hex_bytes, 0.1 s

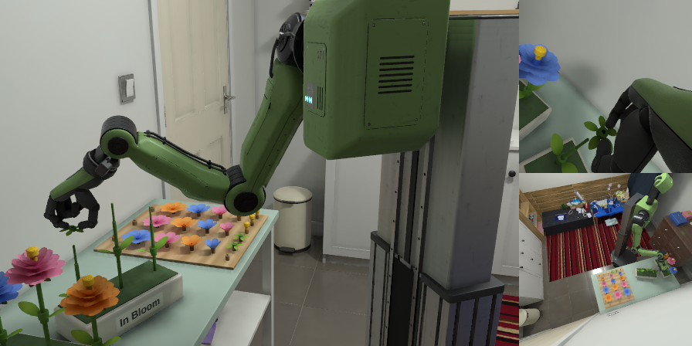R -381 398 877, -2 100 3, -100 -2 6, 9, tips 18 30 106, 18 64 108, 6 44 67, -10 41 60. Base. Camera 643, 0 30 95, 100 1 0

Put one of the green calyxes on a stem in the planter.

804802833800800800ECB800800800800800800800800800800800800800800800
